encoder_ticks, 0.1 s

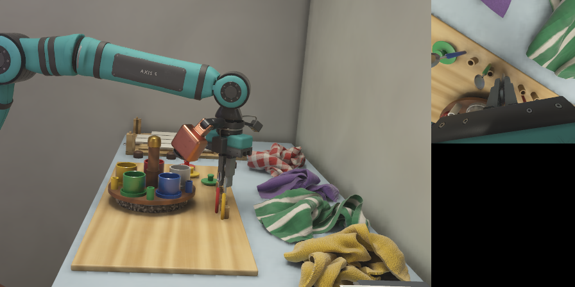R joints 6 19 79 0 82 124, 848 -89 66, 0 0 -100, 76 -64 0, 8. Camera 797 -1296 428, 2 98 -22, 100 0 7
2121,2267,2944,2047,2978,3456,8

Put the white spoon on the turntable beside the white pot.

2121,2267,2945,2046,2976,3456,0
